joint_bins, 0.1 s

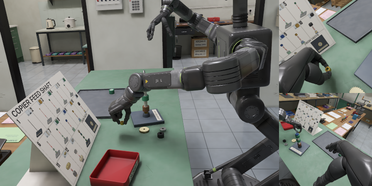R joints 121 71 -80 118 115 -72 39, 375 -192 338, -16 39 -91, 92 39 0, 96, tips 15 -12 123, 21 106 124, 4 106 125, -13 107 122, -28 104 102. L joints 102 62 -110 101 75 -41 43, 542 275 64, -3 -17 -98, -99 13 0, 3, tips 17 -34 124, 16 -59 125, 7 -45 63, -10 -43 56, -22 -42 51. Torso joints 253. Base. Camera 364 1199 540, 10 -93 -35, -99 -8 -6

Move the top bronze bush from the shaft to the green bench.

128 128 128 128 128 128 128 255 128 128 128 128 128 128 128 128 128 128 128 128 128 128 128 123 127 128 126 123 132 130 0 128 128 128 128 128 128 128 128 128 128 128 128 128 128 128 128 128 128 128
